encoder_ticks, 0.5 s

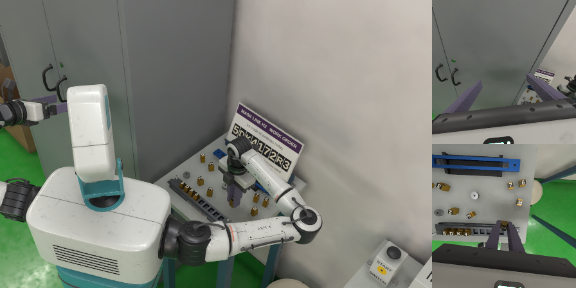R joints 77 63 -73 117 -93 98 89, 401 -287 88, 0 0 -100, -59 -81 1, 19. L joints 31 72 30 142 92 -82 -126, 392 256 404, 85 -38 -37, -26 -90 34, 128. Torso joints 361. Base. Camera -614 -406 1405, 68 13 -72, 24 -97 5
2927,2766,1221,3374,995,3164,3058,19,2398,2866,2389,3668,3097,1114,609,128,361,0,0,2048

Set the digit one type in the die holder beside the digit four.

2965,2645,1183,3369,1000,3164,2537,0,2404,2875,2385,3664,3102,1118,610,128,359,0,0,2048
